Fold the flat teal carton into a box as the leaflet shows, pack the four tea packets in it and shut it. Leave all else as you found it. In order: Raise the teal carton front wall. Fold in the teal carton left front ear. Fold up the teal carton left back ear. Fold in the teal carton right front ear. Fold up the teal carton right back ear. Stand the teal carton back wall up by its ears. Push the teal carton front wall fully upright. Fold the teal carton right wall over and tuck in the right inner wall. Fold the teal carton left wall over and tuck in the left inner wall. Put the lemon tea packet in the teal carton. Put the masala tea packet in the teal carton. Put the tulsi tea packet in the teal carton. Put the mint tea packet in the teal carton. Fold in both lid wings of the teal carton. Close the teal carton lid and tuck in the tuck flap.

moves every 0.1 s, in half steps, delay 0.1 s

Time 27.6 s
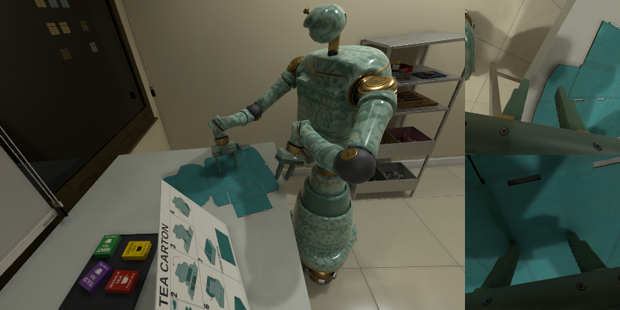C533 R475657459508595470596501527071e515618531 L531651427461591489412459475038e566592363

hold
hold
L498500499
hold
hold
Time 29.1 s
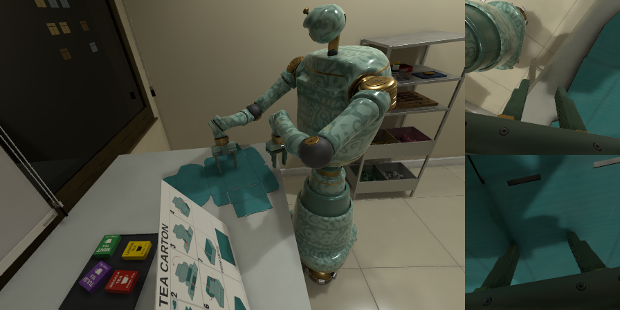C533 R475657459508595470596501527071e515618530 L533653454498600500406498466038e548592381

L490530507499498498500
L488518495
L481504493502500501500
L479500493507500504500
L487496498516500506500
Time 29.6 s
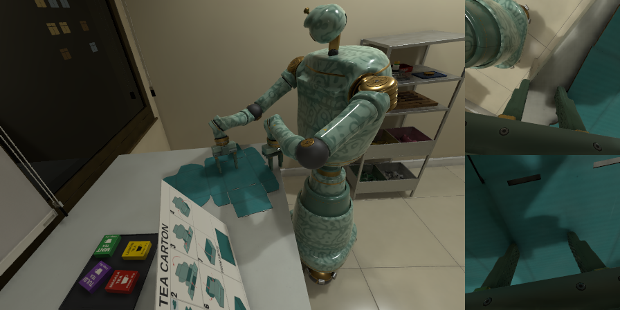C533 R475657459508595470596501527070e515618530 L530657455500600501407500464037e546595385

L490494501531500512500
L492492500542502517500
L491488496542510517500
L492488494534524515500
L493488492518544513500
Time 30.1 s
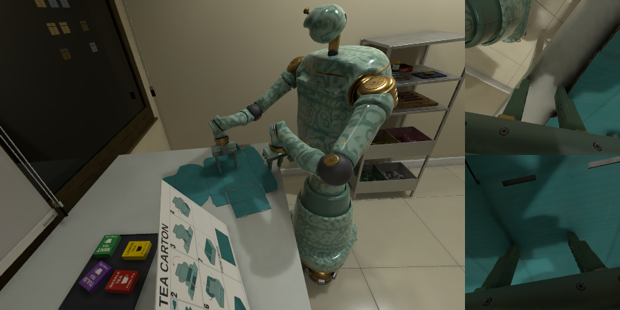C533 R475657459508595470596501526070e515618531 L528656455491595530405501469038e559602373

L494490487501554518500
L488492489481534526500
L479490492469506536500
L462476492471484542500
L450462492476474540500
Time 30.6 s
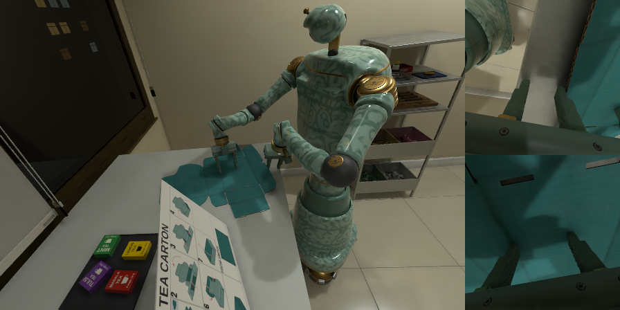C533 R475657459508595470596501527070e515618530 L526654453479595523402479495037e561602371

L441458492489466526500
L440464493503462510500e478488517
L438478489507476496500
L440492486506494486500
L441506484506502477500
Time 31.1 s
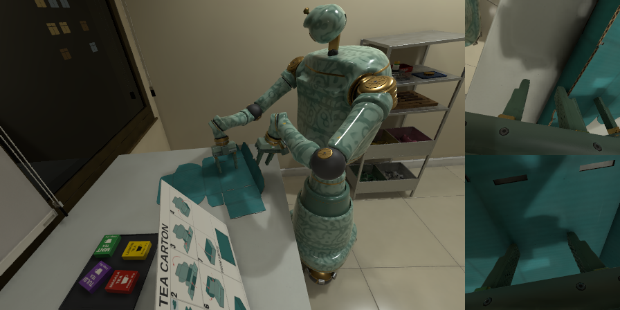C533 R475657459508595470596501527070e515618530 L512646451465593512409469473038e555598375

L446512485507504475500
L463510488506504484500
L490504493501502496500
L528500490493498506500
L560496483489496514500
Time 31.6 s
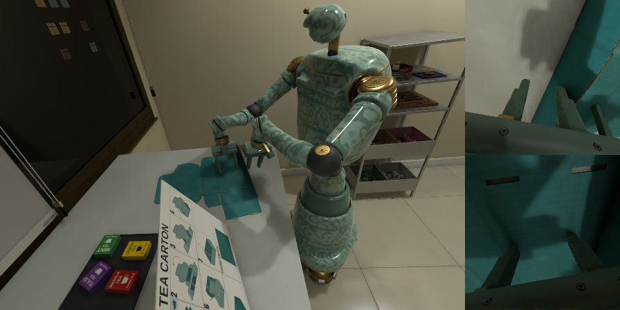C533 R475657459508595470596501527070e515618531 L505647449478596516405482475038e552597377

L575496472484496517500
L575500464482496518500
L557508446481498514500
L541516426480498510500
L529520413478498509500
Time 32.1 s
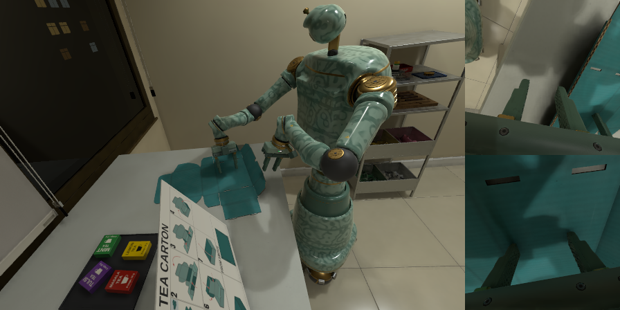C533 R475657459508595470596501526070e515618530 L521648439465594502409466476038e560596369

L524518416479500508500
L514510446487500504500
hold
hold
hold
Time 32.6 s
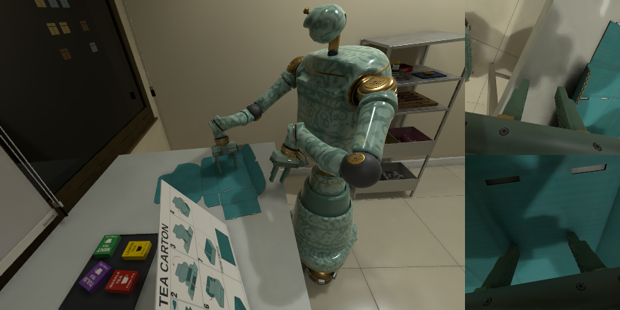C533 R475657459508595470596501526070e515618531 L525651425460591491411459480038e570595361

R502500501 L500464506515508479500
R506490505 L496430514529516463500
R510486512500504500500e503506512 L463436523531514464500
R514488519500506500500 L430468531523508472500
R515494523500508500500 L409490533517504479500
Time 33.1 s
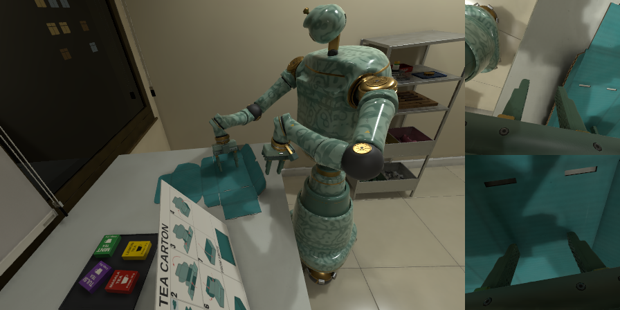C533 R476655460507595470597500525070e515618532 L520641428481598509403482483038e568587360

R514498525500508500500 L406498529514504483500
R515500525499508498500 L406504529513502486500
R517498524501508498500 L412512528511502486500
R517498522502508499500 L427540527508502491500
R517500522500506500500 L447566526
